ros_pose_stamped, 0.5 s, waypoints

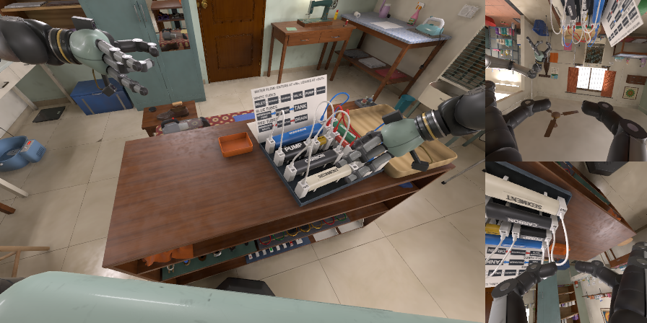R 490 -255 1112, 23 56 -79, -85 52 12, 24, tips 0 -22 129, 23 100 131, 0 20 130, -23 103 129. L 535 239 1316, 22 -96 -17, 97 23 -1, 43, tips 0 31 129, 23 -102 129, 0 -29 131, -23 -103 129. Base. Head 6 50. Camera 130 7 1476, 63 6 -77, 10 -100 0
right_pose: {position: {x: 0.4901, y: -0.2549, z: 1.1122}, orientation: {x: -0.449, y: 0.834, z: 0.203, w: 0.248}}
right_gripper: {position: 0.0241}
right_thumb: {thumb_x: 0.0000, thumb_y: -0.0219, thumb_z: 0.1287}
right_index: {index_x: 0.0230, index_y: 0.1004, index_z: 0.1312}
right_middle: {middle_x: 0.0000, middle_y: 0.0199, middle_z: 0.1303}
right_ring: {ring_x: -0.0230, ring_y: 0.1026, ring_z: 0.1290}
left_pose: {position: {x: 0.5347, y: 0.2385, z: 1.3164}, orientation: {x: 0.472, y: 0.603, z: -0.403, w: 0.501}}
left_gripper: {position: 0.0428}
left_thumb: {thumb_x: 0.0000, thumb_y: 0.0312, thumb_z: 0.1292}
left_index: {index_x: 0.0230, index_y: -0.1022, index_z: 0.1290}
left_middle: {middle_x: 0.0000, middle_y: -0.0293, middle_z: 0.1306}
left_ring: {ring_x: -0.0230, ring_y: -0.1027, ring_z: 0.1290}
base: {forward: 0.0000, left: 0.0000, turn_left: 0.000}
head: {pan: 0.097, tilt: 0.881}

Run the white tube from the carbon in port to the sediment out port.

right_pose: {position: {x: 0.5276, y: -0.1745, z: 1.1690}, orientation: {x: -0.487, y: 0.813, z: 0.201, w: 0.247}}
right_thumb: {thumb_x: 0.0000, thumb_y: -0.0220, thumb_z: 0.1294}
right_index: {index_x: 0.0230, index_y: 0.1035, index_z: 0.1281}
right_middle: {middle_x: 0.0000, middle_y: 0.0200, middle_z: 0.1303}
right_ring: {ring_x: -0.0230, ring_y: 0.1022, ring_z: 0.1294}
left_pose: {position: {x: 0.5353, y: 0.2388, z: 1.3160}, orientation: {x: 0.471, y: 0.605, z: -0.402, w: 0.501}}
left_gripper: {position: 0.0430}
left_thumb: {thumb_x: 0.0000, thumb_y: 0.0311, thumb_z: 0.1292}
left_index: {index_x: 0.0230, index_y: -0.1023, index_z: 0.1290}
left_middle: {middle_x: 0.0000, middle_y: -0.0293, middle_z: 0.1304}
left_ring: {ring_x: -0.0230, ring_y: -0.1035, ring_z: 0.1285}
base: {forward: 0.0000, left: -0.0001, turn_left: 0.000}
